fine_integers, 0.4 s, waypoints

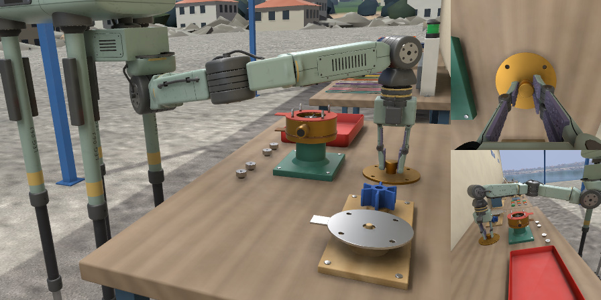R 849 12 32, 0 0 -100, 100 0 0, 26. Base. Camera 900 -967 350, -41 86 -29, 91 42 -5
84922,1237,3163,-22199,-22226,-55,2638,0,0,0

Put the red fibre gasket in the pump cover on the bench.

84839,1179,3063,-22073,-22368,70,4548,23,34,1
